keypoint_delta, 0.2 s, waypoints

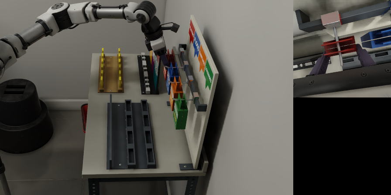R 124 724 1182, 43 90 3, 8 -1 -100, 64. Base. Camera 971, 4 61 79, 100 -6 0

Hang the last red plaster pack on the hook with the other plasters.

R492500499502498517505498485 B500500500
